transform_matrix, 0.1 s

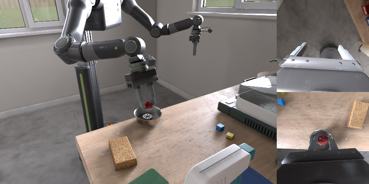R 502 -580 94, 28 -23 -93, -63 -78 0, 37. L 641 234 97, 0 0 -100, 0 -100 0, 110. Camera 659 -1179 431, -28 86 -42, 96 29 -3
right matrix: 0.725 -0.630 0.279 0.502 -0.586 -0.777 -0.231 -0.580 0.362 0.004 -0.932 0.094; gripper: 0.037
left matrix: 1.000 0.001 -0.002 0.641 0.001 -1.000 0.001 0.234 -0.002 -0.001 -1.000 0.097; gripper: 0.110

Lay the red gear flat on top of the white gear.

right matrix: 0.732 -0.621 0.282 0.497 -0.577 -0.784 -0.228 -0.561 0.363 0.004 -0.932 0.091; gripper: 0.027
left matrix: 1.000 0.001 -0.001 0.641 0.001 -1.000 0.001 0.234 -0.001 -0.001 -1.000 0.098
